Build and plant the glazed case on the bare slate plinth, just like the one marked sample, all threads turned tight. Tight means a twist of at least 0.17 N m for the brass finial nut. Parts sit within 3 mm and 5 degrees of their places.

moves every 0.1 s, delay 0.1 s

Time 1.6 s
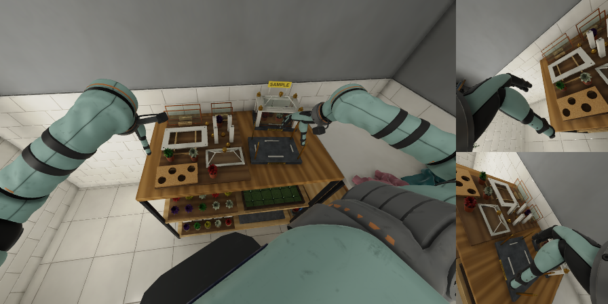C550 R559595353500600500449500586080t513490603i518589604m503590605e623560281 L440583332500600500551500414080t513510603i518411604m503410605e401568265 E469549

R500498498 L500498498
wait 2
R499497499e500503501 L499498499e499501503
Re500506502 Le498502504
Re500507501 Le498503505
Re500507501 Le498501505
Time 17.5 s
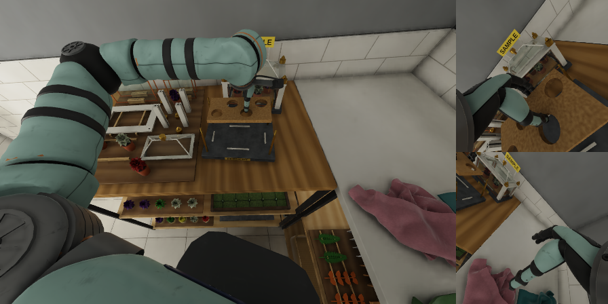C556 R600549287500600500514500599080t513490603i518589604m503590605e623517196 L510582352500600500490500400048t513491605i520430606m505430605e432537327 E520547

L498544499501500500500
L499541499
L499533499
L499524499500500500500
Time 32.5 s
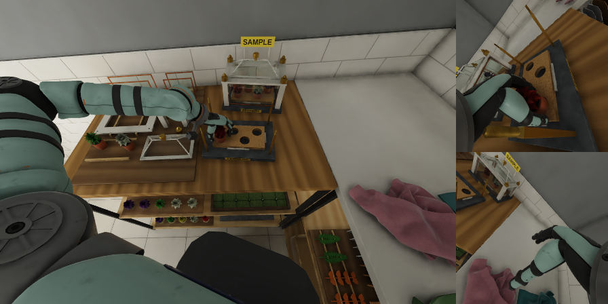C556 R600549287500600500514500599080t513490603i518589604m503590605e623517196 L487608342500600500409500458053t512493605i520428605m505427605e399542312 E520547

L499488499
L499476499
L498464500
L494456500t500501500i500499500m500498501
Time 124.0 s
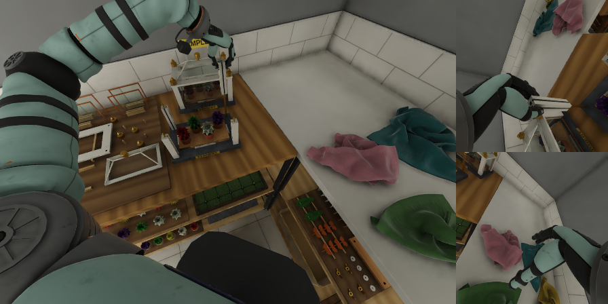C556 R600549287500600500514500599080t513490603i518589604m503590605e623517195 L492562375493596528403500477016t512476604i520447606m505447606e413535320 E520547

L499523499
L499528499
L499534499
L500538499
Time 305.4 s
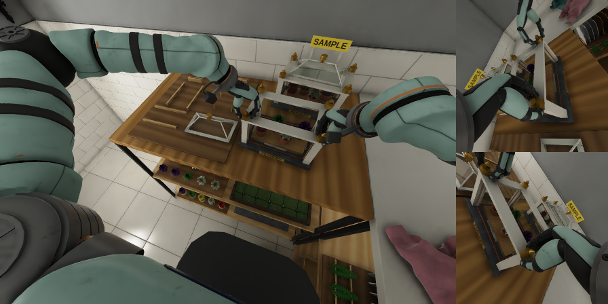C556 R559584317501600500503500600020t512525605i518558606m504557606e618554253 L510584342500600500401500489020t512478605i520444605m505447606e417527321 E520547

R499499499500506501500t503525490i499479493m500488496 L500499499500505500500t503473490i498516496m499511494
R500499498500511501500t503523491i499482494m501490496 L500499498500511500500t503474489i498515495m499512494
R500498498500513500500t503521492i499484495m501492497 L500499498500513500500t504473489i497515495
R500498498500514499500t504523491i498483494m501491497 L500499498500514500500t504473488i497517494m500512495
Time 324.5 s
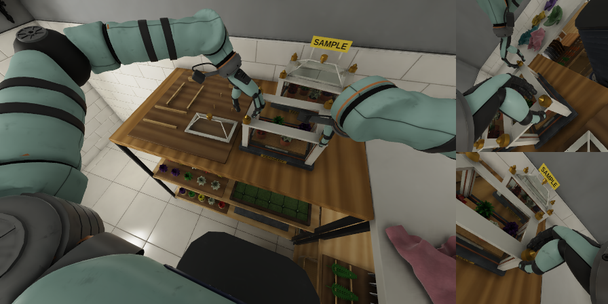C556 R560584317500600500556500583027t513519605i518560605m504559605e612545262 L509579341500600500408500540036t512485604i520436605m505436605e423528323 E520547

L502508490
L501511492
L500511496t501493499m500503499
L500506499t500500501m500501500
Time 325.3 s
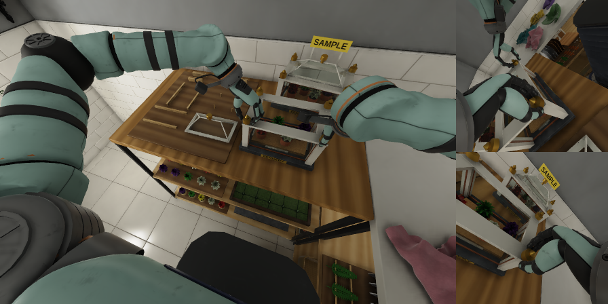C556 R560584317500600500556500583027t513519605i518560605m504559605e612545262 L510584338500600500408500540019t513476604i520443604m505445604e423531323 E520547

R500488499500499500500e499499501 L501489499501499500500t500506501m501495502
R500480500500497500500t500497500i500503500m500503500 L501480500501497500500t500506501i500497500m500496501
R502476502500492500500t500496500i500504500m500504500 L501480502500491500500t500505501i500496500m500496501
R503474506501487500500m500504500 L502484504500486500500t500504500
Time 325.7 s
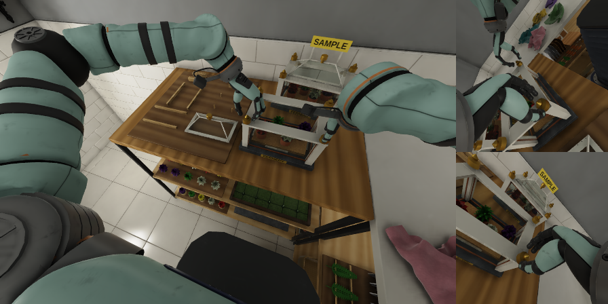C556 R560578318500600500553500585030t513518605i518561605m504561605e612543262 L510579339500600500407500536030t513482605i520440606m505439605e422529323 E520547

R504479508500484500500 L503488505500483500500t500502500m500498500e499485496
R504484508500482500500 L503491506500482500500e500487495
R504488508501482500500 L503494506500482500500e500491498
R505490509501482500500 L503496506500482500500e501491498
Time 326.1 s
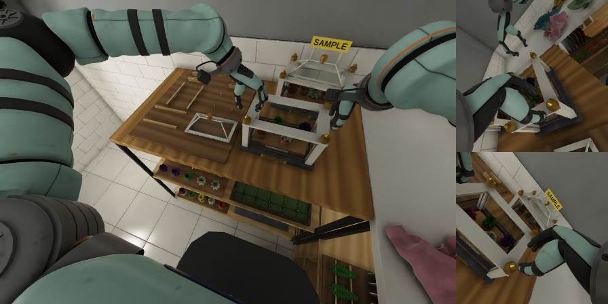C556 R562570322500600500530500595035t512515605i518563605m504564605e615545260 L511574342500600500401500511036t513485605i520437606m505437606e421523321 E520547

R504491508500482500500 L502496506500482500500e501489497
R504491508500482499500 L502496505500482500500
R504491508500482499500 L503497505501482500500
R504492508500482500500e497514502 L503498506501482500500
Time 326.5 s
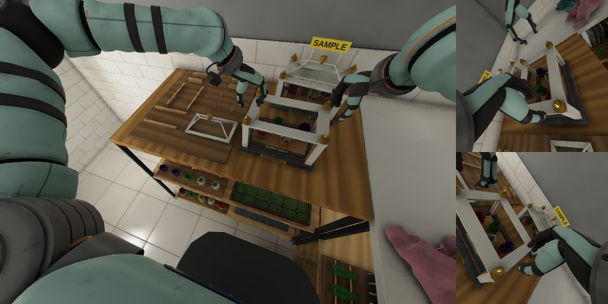C556 R564567326500600500502500600035t512515605i518563605m504564605e616550258 L513574345500600500402500483036t513485605i520437606m505437605e421518320 E520547

R504493508501482500500 L503498506500482500500
R504494508501482500500 L503498506500482500500
R504495508500482500500 L502497506501482500500
R503497508500482500500 L502497505501482500500
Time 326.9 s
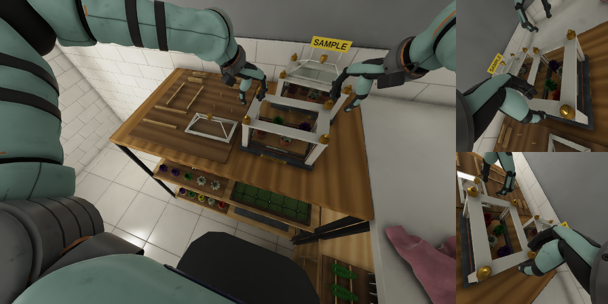C556 R566564330500600500474500597035t512515605i518563605m504564605e614555258 L514574348500600500410500456036t513485605i520437606m505437605e424513318 E520547

R503498508500482500500 L503498505500482500500
R504498509500482500500 L503498506500481500500e516489499
R504499509501482500500 L503498506501481500500e516488498
R503501508501482500500 L503498506501482500500
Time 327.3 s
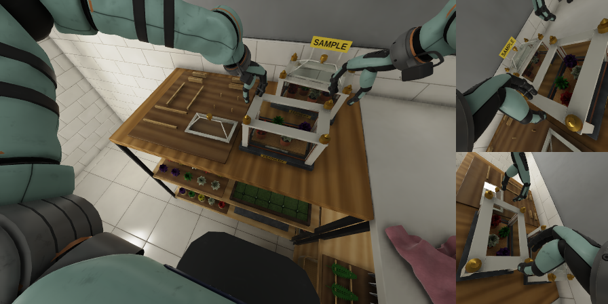C556 R567564335500600500448500586035t512515605i518563605m504564605e612557261 L515573351500600500426500432036t513485605i520437606m505437605e429507317 E520547

R504502508500483499500 L502498506500482500500
R504503508500483499500 L502497506500482500500
R503505508500482500500 L502498506500482500500
R503506508500482500500 L503498505501482500500
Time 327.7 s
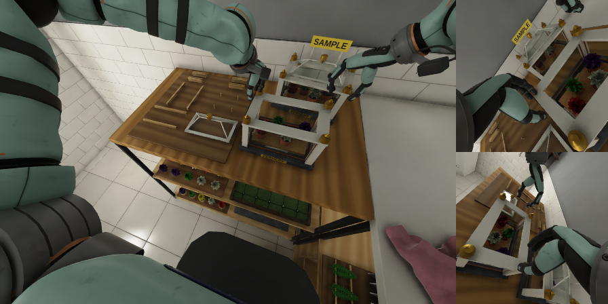C556 R569565339500600500427500568035t512515605i518563605m504564605e608558265 L516573355500600500448500415036t513485605i520437606m505437605e435503316 E520547

R504506508501482500500 L503498505501482500500
R504507508501482499500 L503498506500482500500
R503508508500483499500 L503498506500482500500
R503507509500483500500 L502498506500481500500
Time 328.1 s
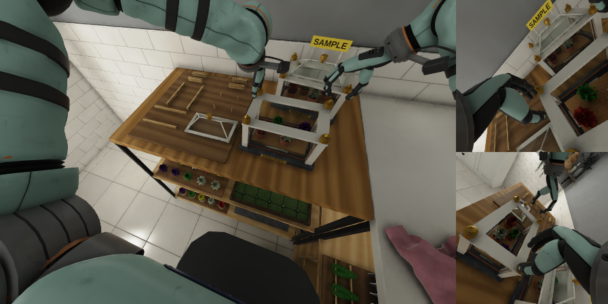C556 R571569343500600500411500545035t512515605i518563605m504564605e603557270 L518573358500600500474500404036t513485605i520437606m505437605e443500316 E520547

R504507508500482500500 L502498506501482500500
R504507508501482499500 L502498506501482500500
R503507508501484499500 L502498505500482500500e526498496
R502506507500485499500 L502498505500482501500
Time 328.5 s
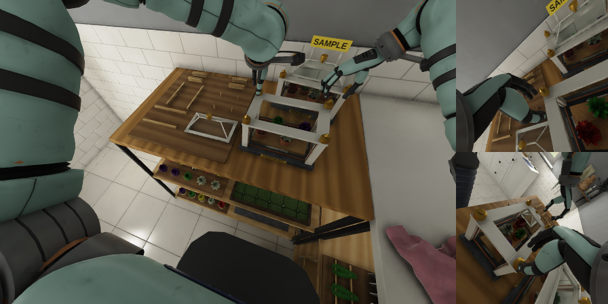C556 R573573347500600500402500519035t512515605i518563605m504564605e595553276 L519573361501600500502500400036t513485605i520437606m505437605e452499314 E520547

R502503504500488499500 L503497506501482501500
R501502501501492499500 L502498506501482500500
L502498505500482500500
L503498505500482500500
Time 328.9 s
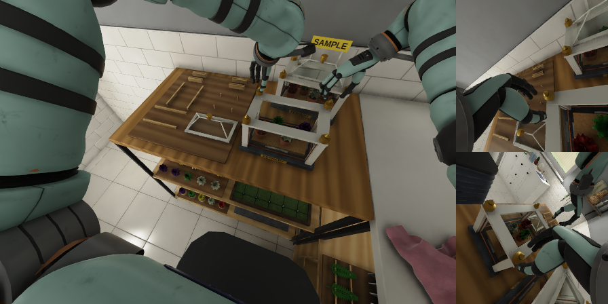C556 R574576350500600500400500503035t512515605i518563605m504564605e585545282 L520572364500600500530500405036t513485605i520437606m505437605e463498312 E520547

L503498506501482500500
L502498506501482500500
L502498506500482500500e519518503
L502499506500482500500e518522504
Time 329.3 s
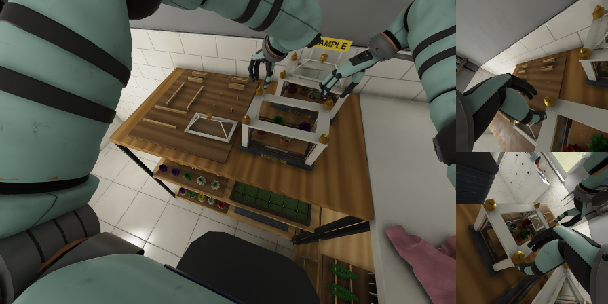C556 R574576350500600501400500503035t512515605i518563605m504564605e585545282 L522572367500600500556500417036t513485605i520437606m505437605e472502311 E520547

L502502506500483500500e518524503
Re494496503 L502503505501485500500e516525505
L501505503501489500500
L499508500500493500500
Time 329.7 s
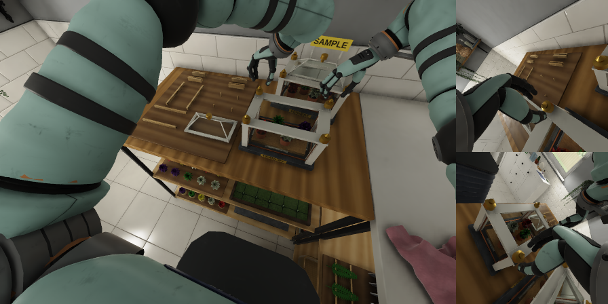C556 R574576350500600501400500503035t512515605i518563605m504564605e584545282 L523573370500600500574500433036t513485605i520437606m505437605e479511312 E520547

L498506499
hold
L499499499
hold
hold
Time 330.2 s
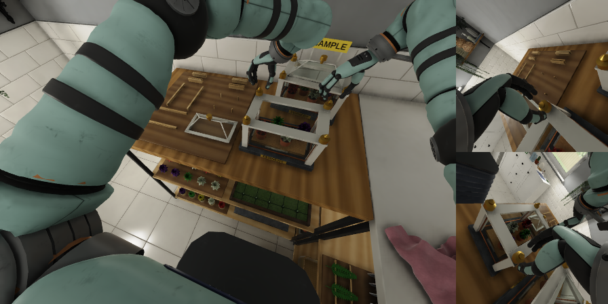C556 R574576350500600501400500503035t512515605i518563605m504564605e584545282 L523576370500600500577500436036t513485605i520437606m505437605e481514313 E520547

hold
hold
L498498499
L497498499
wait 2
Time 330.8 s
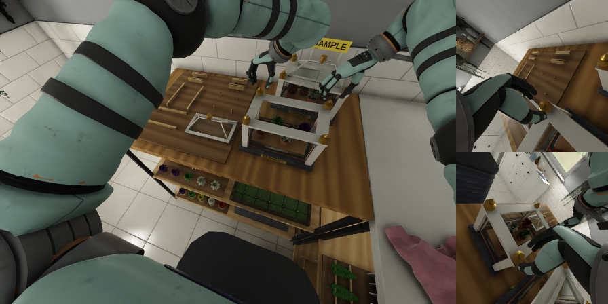C556 R574576350500600501400500503035t512515605i518563605m504564605e584545282 L523576371500600500577500436036t513485605i520437606m505437605e481514313 E520547

hold
R498507496t500505500i500495500m500495500 L499507499t500497500i500502500m500502500
R497515496t500506500i500493500m500492500 L499515499t500494499i500503499m500503499
R498516497t500506500i500489500m500489500 L500516499t500497500i500503500m500502500
R498513497499500500500t500505500i500495500m500495500 L500513499t500495500i500505500m500505500
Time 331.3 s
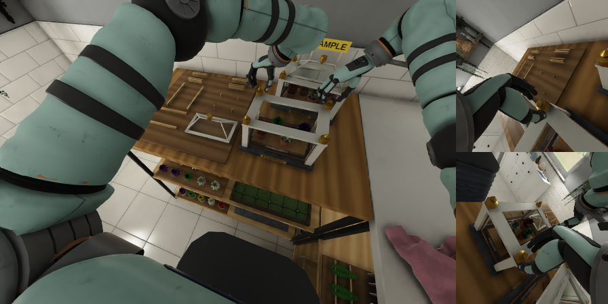C556 R574580350500600501400500503029t513518605i518560605m504560605e585548282 L523580371500600500577500436032t513483605i520438605m505438605e481515314 E520547

R498506497t500505500i500501500m500496500 L499507499t500496500
Rt500505500i500501500m500498500 Lt500496500i500505500m500505500
Rt500501500i500497500m500499500 L498498498t500495500i500505500m500505500
R499498496501503500500t500505498i500494499m500498499 L498498498501502500500t500499500i500501500m500501500
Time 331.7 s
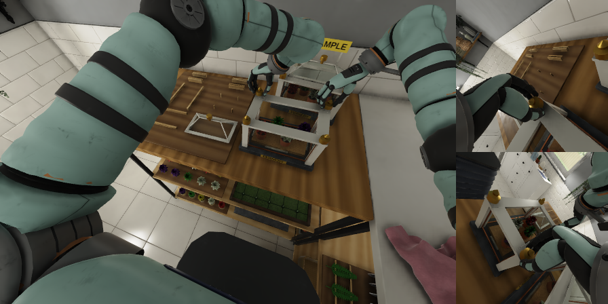C556 R574584350500600500400500503020t513523605i518557605m504554605e585550281 L523584371500600500577500436023t513479605i520443605m505443605e482518314 E520547

R499499497501518500500t501509497i500491498m500497498 L498498499500517500500t500496499i500501499m500501499
R499499497500533500500t501510497m500496498 L499499499500534500500t500492498i499503499m500502499
R499498497500542500500t502510497i499492498m500496499 L499498498500543500500t500489497i499504499m500504498
R499498497500549500500 L498498498500549500500
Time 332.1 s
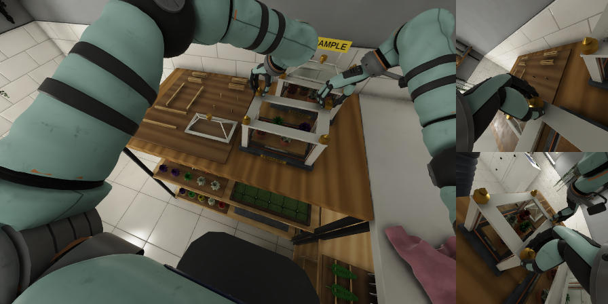C556 R573584350501600500407501537017t511524604i518555605m503553605e596562273 L523584371500600500551500414019t513477604i520445605m505445605e470512317 E520547

R499498497501553501500t504510498 L498498499500553499500t500490497i500506498m500505498e449502514
R499498498501554501500 L498498499500554499500m500505499
R499499498501555501500 L498498498500555500500
R499498498501555500500 L499498498499555500500i499506499
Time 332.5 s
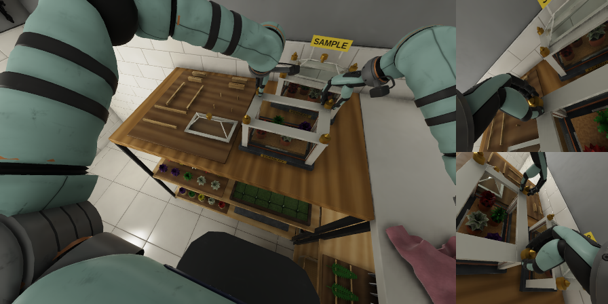C556 R574583349501600499453501588016t511525604i518555606m503553605e604566265 L523583370500600500484500401018t514476604i520445605m505446605e453512321 E520547

R499498497501554500500e493495507 L499498499499554499500
R499498498501553500500 L498498499500553499500
R499498498501552500500 L498498499500553499500
R499498498500553500500 L499498499500553499500
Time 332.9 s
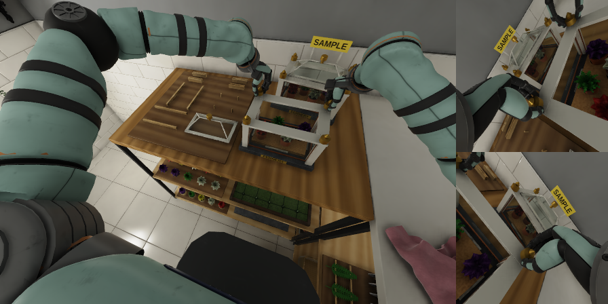C556 R574584349500600500533501594016t512525604i518556606m503553605e603565267 L523584370498600500416499445017t514475604i520446605m505445605e439525325 E520547

R499498498500554499500 L499498499499554499500
R498498498500553499500e469470526 L500497499499554499500
R499498498500539499500t501506498i500494498m500498499e481457519 L500498498500539499500t500495499i499504499m500504499e547527499
R500497498500498499500t501501500i500498500m500499500e506480500 L500499498500498499500t500499500i500501500m500501500
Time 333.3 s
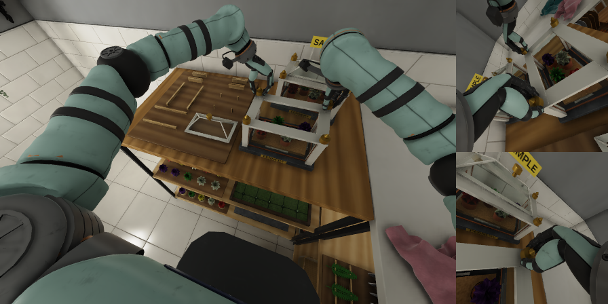C556 R574584349499600500591501541016t512525604i518556606m503553605e592556277 L523583370499600500403499524017t514475604i520445606m505445605e449540327 E520547

R499497498500462500500t500499500i500501500m500501500 L499499498500462500500t499500500i500499500m500499500e465505501
R499498498500448500500t500499500i500502500m500502500 L499498497500448500500t499501500i500499500m500498500
R500499499500446500500t500498500i500501500m500502500 L499499498500445499500t500502500i500498500m500497500
R500499499500446500500t500497500i500501500m500502500 L500499498500446499500i500498500
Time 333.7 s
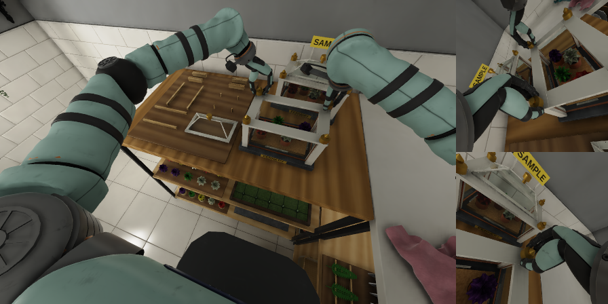C556 R573584349500600499570500571019t513524604i518559606m503554606e599556272 L523583370499600500401499487020t513477604i521444606m505444606e440542328 E520547

R500498499500446500500t500497500i500502500m500503500 L500498498500446499500
R500498499500445501500m501502499 L500498499500446499500
R501498499500446501500i500501500 L500498499501446500500i500499500m500499500
R501499499500446501500e494508504 L501498499501445500500t500501500
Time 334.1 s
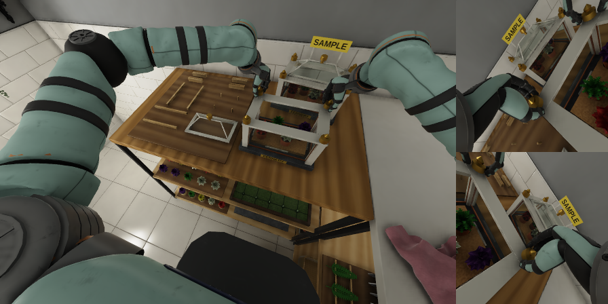C556 R573584349501600499494501600025t513521604i518560606m503558605e608561264 L523584370500600499443500418023t513478604i521442606m505442606e439531327 E520547

R500499500500446501500 L500498500501445500500
R500498500500446501500i500499499 L499498500500446501500e553485491
R499497499500447500500t500503500i500493499m500497500 L500497499500447501500t499497500i499506499m500505499
R498498498501452500500t500504500m500496500 L500497499501452501500t499500500m500506499
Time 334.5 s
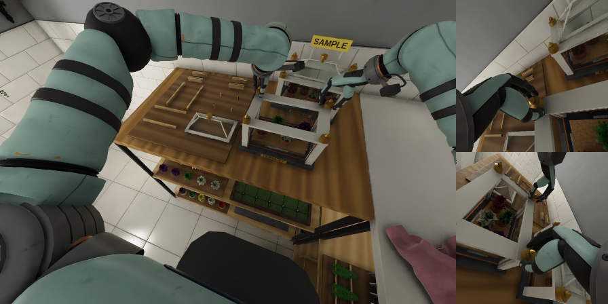C556 R574583349500600499422500563025t512521604i518560606m504558605e603561268 L523584370501600499522499403025t513479604i521441606m505441606e457523324 E520547

R498498499500457499500t500504500 L499497498501456501500
R498498499500470499500t500499500i499500500 L499497498500469501500t501498500i500501500m500500499
R498498497500487499500t500503499i499497499m500501500 L499498498500487501500t501492498i500501499m500500499
R499498497500508498500t501508498i500495499m500500499 L499498497500508501500t501488498i499503499m500503499
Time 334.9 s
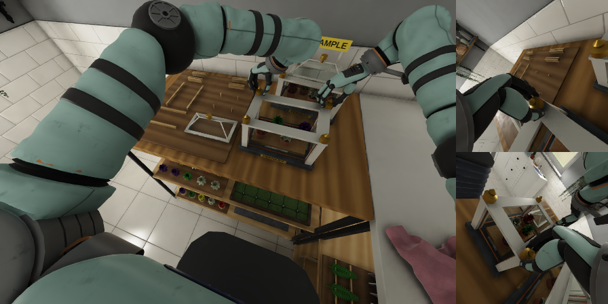C556 R574583350499600500400499506020t513523605i518556605m504554605e588550280 L523583371501600500576499434021t512479604i520446605m505446605e475523319 E520547

R500498497500528498500t501511497i500493498m500499499 L499498498500528501500i499504499m500503499
R499498497500540499500 L499498499500539500500i499505499m500504499
R499498497500548500500i499493498m500498500 L498499499500547500500i499507499m500504499
R499498498500552500500t503509498 L498499499500553500500
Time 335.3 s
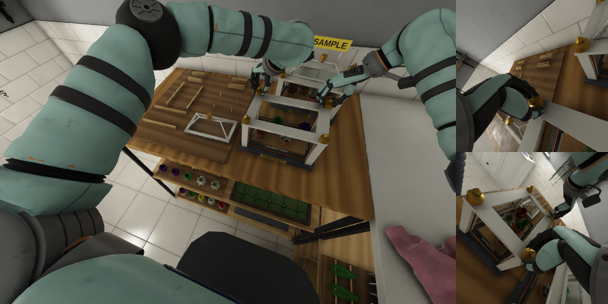C556 R573583349501600500408501538018t511524604i518555605m504555604e598558273 L523583370500600500550500413018t513476604i520445605m505446604e466522322 E520547

R499498498501554500500t504509498i499492498e520510479 L499499499500555499500m500504499
R499498498501555501500 L499499498500555499500
R499498498501555501500 L498499498500555500500
R499498498501554500500 L499499498499555500500
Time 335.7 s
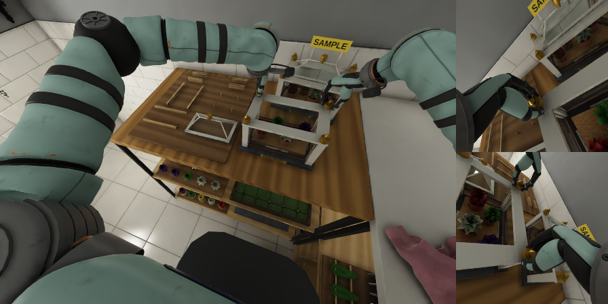C556 R574584349500600499465501594017t511525604i517555605m504555605e608562263 L523583370499600500471500404018t513476604i519446606m505446605e445527326 E520547

R499498498501554500500 L499499498499554499500
R499498498501555499500 L498499499500554499500
R499498498501555499500 L499499499500555499500
R499498498501555499500 L499499499500555499500
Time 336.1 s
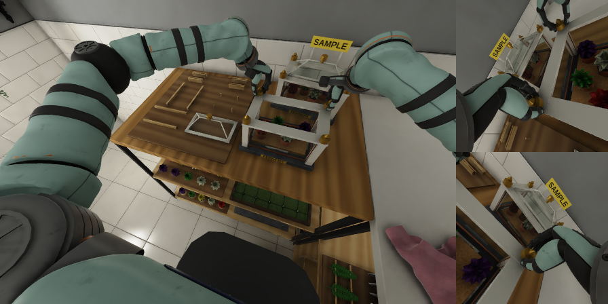C556 R574584349499600499545501589017t512525604i517556605m504554605e605557268 L523583370499600500410499457017t513476604i520445606m505446605e437537327 E520547

R499498498500554499500 L499499499500553499500
R499497499500547499500t501506498i500493498e465471524 L499499498500547499500t499493498i500506498
R500497498501511498500t500502500i500497500m500499500e492483506 L500499498500511500500t500497499i500502499m500501499
R500497498501470499500t500499500i500501500m500501500 L500499498500470501500t500501500i500499500m500499500
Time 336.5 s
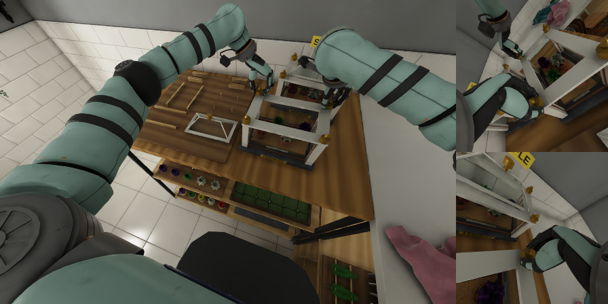C556 R573584349499600499595501531017t513525604i517556605m504554605e592547278 L523583370500600501406500534017t513476604i520445606m505446605e452545327 E520547

R499498498500451500500i500502500m500502500 L499498498500450500500t500501500m500498500
R500498498500447500500t500498500i500502500m500503500 L499498498500446499500t501502500i499498500m500498500
R500498499500445500500 L500498498500446499500t501502500i499498500m500498500
R500499499500445500500 L500499499500445499500t500503500i499497500m500498500
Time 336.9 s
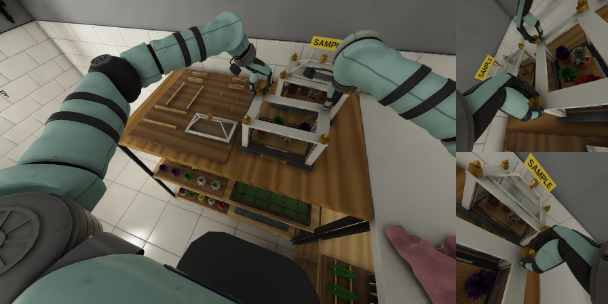C556 R574584349500600499560500580021t513524604i518559606m504556605e603553270 L523584370499600500404499473021t513477604i520443606m505443605e438541327 E520547

R500499499500446500500 L500498499501445499500t500502500i500498500
R501499499500446501500 L500497498501445499500
R501499499500446501500 L501498499501445499500
R500499500500446501500 L500498500501445500500
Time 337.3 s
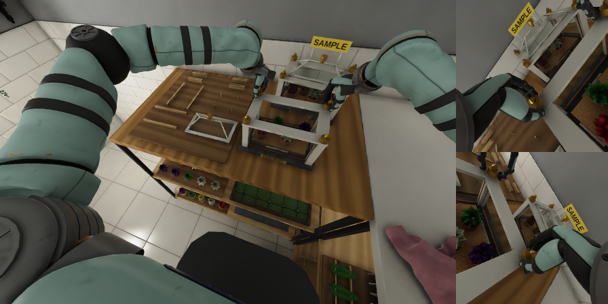C556 R574584349501600499480501598023t513522604i518559606m504558605e610559263 L523584370500600499456499410026t513480604i519441606m505441605e441529327 E520547

R499499500500446501500t500499500 L500497500501446501500i501501500
R499498499500446500500t500502500i500496499m500499500 L500497499501446501500t500497500i501504499m500502500
R499498499500450500500t500504500i500493499m500496500 L500497499501450501500t500495500i500507500m500505500
R498498499500456500500 L499497499501455500500t500495500i500506500
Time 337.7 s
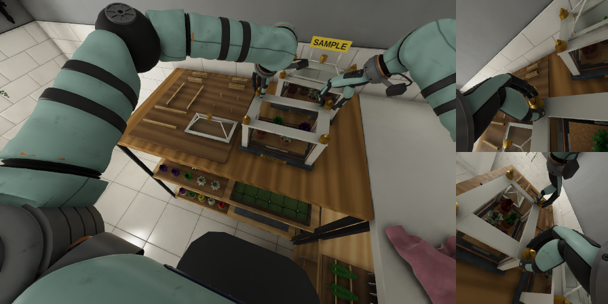C556 R574584349500600500414500551023t513522604i518558606m504557605e602558270 L523584371500600499536499407025t513480604i520442606m505441605e461524324 E520547

R498498498500465499500t499499500i501500500m500496500 L499497498501464500500t500501500m500505500
R498498498500481498500t500503499i500498499m500501500 L499497498501481501500t501496499i500501499m500500499
Rt500507498i500495499m500500499 L499498498t502492498i499502499m500502499
Rt500508498 Lt501491498m500501499
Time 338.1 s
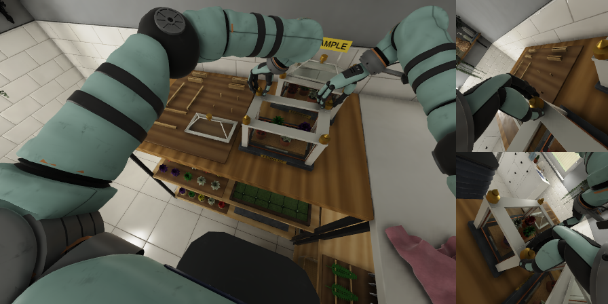C556 R574584350499600500400499503020t513522605i518556605m504554605e587549280 L523584370500600500577500436020t512479605i520446606m505446605e476525319 E520547

Rt500505499i500497499m500501500 Lt501491498i499503499m500503499
Rt500504499 Li499504499
R498498497500501500500 L498498499500501500500t501493499m500504499
R499498497500514500500 L499498499500514500500
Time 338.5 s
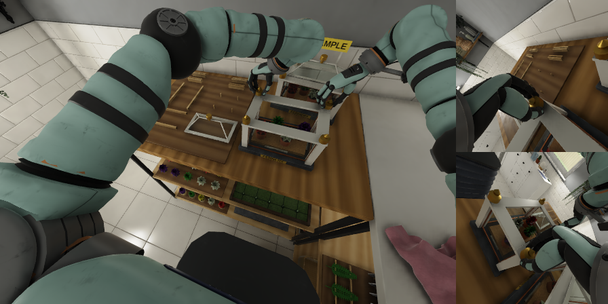C556 R574584350500600500400500503019t513524604i518556605m504555605e587548280 L523584370500600500577500437018t512476604i520446605m505445605e476525319 E520547

R499498497500531500500 L499499498500531500500
R498498497500542500500t501505499 L499499498500541500500t500491498i500505499e461497512
R499498497500548500500t503506499i499496500m500499500 L499499498499548499500t500490497m500504498
R499498498501552500500t504507498i499496499 L499499498499553499500t499490497i500506498
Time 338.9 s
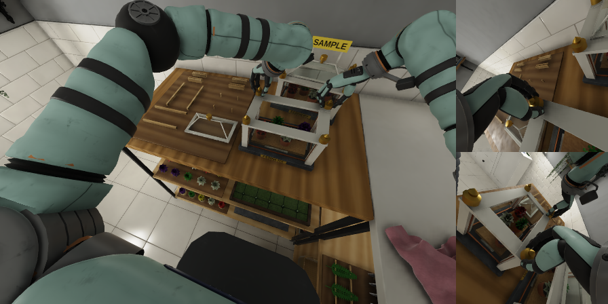C556 R573584350501600499409501542019t511524604i518555605m504555605e600556272 L523584370499600501546501411018t513476605i520446605m505446605e465523322 E520547

R498498498501554500500t504508498i499494498m500498499 L499499499500554499500i499506498m500505498
R498499498501554501500t503509498e512498489 L499499499500554499500
R499498498501554501500i500493498m500498499 L499499499500554499500
R499498498501555500500 L498498499500554500500
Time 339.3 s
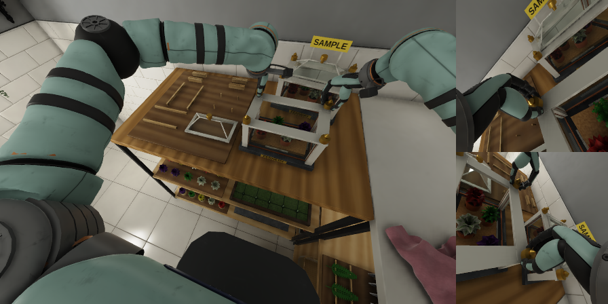C556 R574584349501600499468501595018t512525604i517556605m503555604e610557262 L523584370499600500467500406017t512476604i520447605m505445605e444528326 E520547

R499498499501555500500 L498498499499554500500
R499498499501554500500i499492498 L499499499499554499500
R499498499501555499500 L499498499499554499500
R499498499500555499500 L499498499499554499500
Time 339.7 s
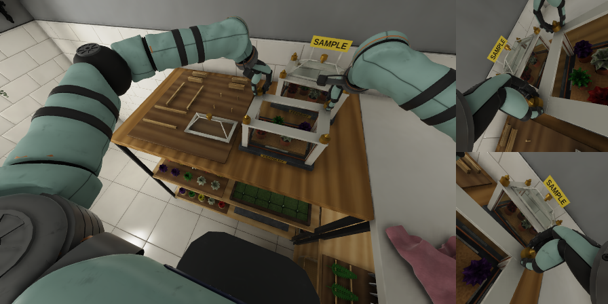C556 R573584349499600499549501587017t513526604i518556605m503555604e606551268 L523583370499600500408499461017t512476604i520446605m505445605e437539327 E520547

R500498499500553499500 L500499499499553499500
R500497498500542498500t502505499i500494499 L500498499500542499500t500493498i499504499m500504499
R500497498500502498500t500502500i500498500m500499500e495495503 L501498498500503499500t500498500i500501500m500501500
R500498498500464499500t499500500i500501500m500501500 L501498498500464500500t499501500i500499500m500499500e466493501
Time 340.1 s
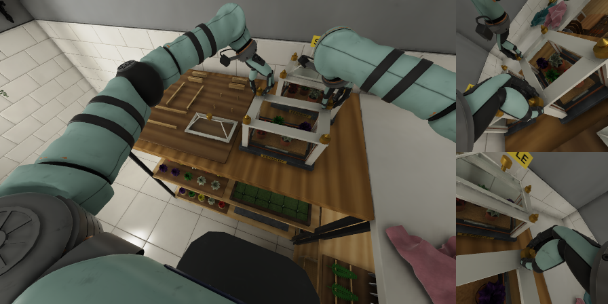C556 R573584349499600500595501530017t514525604i518556605m503555604e592543278 L523583370500600501406500534017t513476604i520446605m505445605e453545327 E520547

R500498498500449500500t499499500i500502500m500502500 L500498497500448501500t499501500m500498500
R500498498500446500500t499498500m500503500 L500499498499445500500t500502500i500498500m500498500
R500499499500446500500m500502500 L500499499500446499500t500502500i500498500m500498500
R500499500500445501500 L500499498500446498500
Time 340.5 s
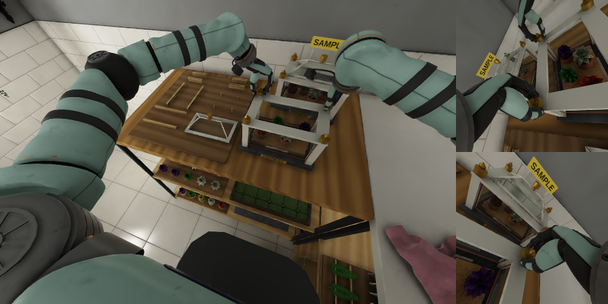C556 R573584349500600499556500583021t513524604i518560606m503557605e604551270 L523584370498600500405499468022t512478604i520444606m505443605e438539327 E520547

R501498499500445501500 L500498498500445498500i500498500m500499500
R501498499501446501500t500499500 L500498499500445499500t500501500
R500498500500446501500m500499500 L501498499500445500500
R500499500500446501500t500498500i500499500 L500498500501445501500e549481494
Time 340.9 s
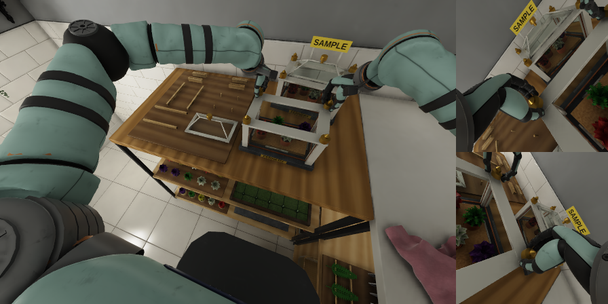C556 R573584349501600499476501597023t513523604i518559605m503558605e611557262 L523584370501600499459500409025t512479604i520442606m505441605e442527326 E520547

R500499500500446501500m500500501 L500498500501445501500
R499498499500447500500t500503500i500497500m500498501 L500497499501446501500t500496500i500504500m500504500
R498498499500452500500t500505500i500495500m500496500 L499497499501451501500t500495500i500506500m500505500
R499498499500457500500i500495500m500495500 L499497499501455501500t500495500m500505500
